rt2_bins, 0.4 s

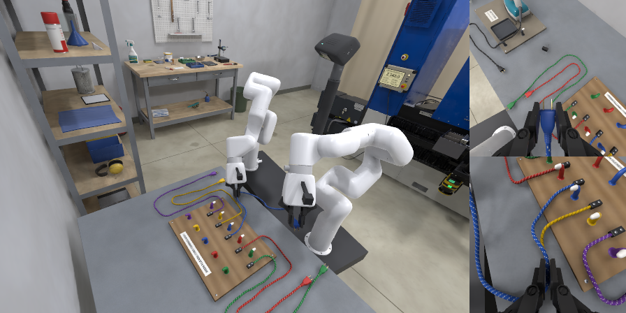R 327 -19 63, 16 60 -79, 97 -26 0, 6. L 326 369 287, 27 51 -82, 88 -48 0, 23. Camera 770 698 858, -41 -72 -56, -89 45 8

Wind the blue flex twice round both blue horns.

0 144 103 137 127 128 94 255 158 150 194 131 125 84 255
